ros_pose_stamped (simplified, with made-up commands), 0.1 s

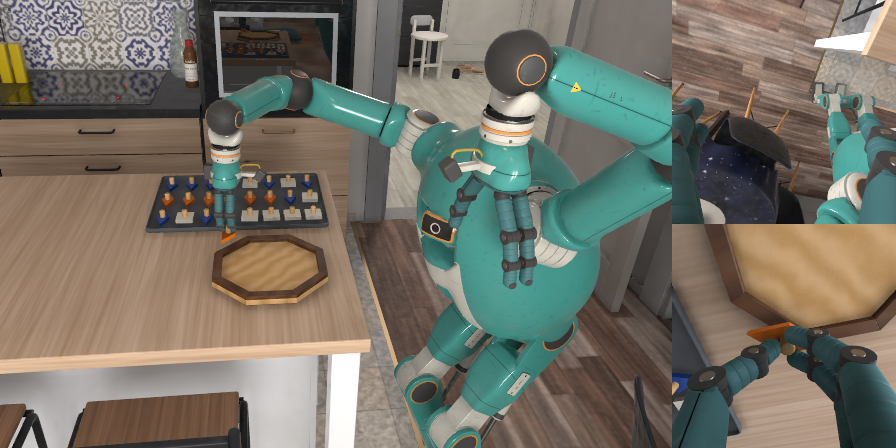R 574 -154 86, 3 4 -100, 35 93 5, 3, tips 0 -11 146, 12 9 147, -12 10 148. L 336 425 321, 0 0 -100, 0 -100 0, 126, tips 0 75 145, 12 -74 147, -12 -74 147. Base. Camera 752 968 702, -31 -82 -48, -94 34 3
right_pose: {position: {x: 0.5736, y: -0.1536, z: 0.0860}, orientation: {x: 0.179, y: 0.984, z: 0.022, w: 0.010}}
right_gripper: {position: 0.0031}
right_thumb: {thumb_x: 0.0000, thumb_y: -0.0110, thumb_z: 0.1462}
right_index: {index_x: 0.0115, index_y: 0.0087, index_z: 0.1471}
right_middle: {middle_x: -0.0115, middle_y: 0.0097, middle_z: 0.1475}
left_pose: {position: {x: 0.3361, y: 0.4252, z: 0.3209}, orientation: {x: 1.000, y: 0.000, z: 0.000, w: 0.000}}
left_gripper: {position: 0.1261}
left_thumb: {thumb_x: 0.0000, thumb_y: 0.0751, thumb_z: 0.1454}
left_index: {index_x: 0.0115, index_y: -0.0740, index_z: 0.1465}
left_middle: {middle_x: -0.0115, middle_y: -0.0741, middle_z: 0.1465}
base: {forward: 0.0000, left: 0.0000, turn_left: 0.000}

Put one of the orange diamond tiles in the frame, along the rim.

right_pose: {position: {x: 0.5770, y: -0.1322, z: 0.0804}, orientation: {x: 0.198, y: 0.980, z: 0.022, w: 0.009}}
right_gripper: {position: 0.0000}
right_thumb: {thumb_x: 0.0000, thumb_y: -0.0083, thumb_z: 0.1450}
right_index: {index_x: 0.0115, index_y: 0.0073, index_z: 0.1461}
right_middle: {middle_x: -0.0115, middle_y: 0.0063, middle_z: 0.1464}
left_pose: {position: {x: 0.3359, y: 0.4250, z: 0.3211}, orientation: {x: 1.000, y: 0.000, z: 0.000, w: 0.000}}
base: {forward: -0.0001, left: -0.0002, turn_left: 0.000}
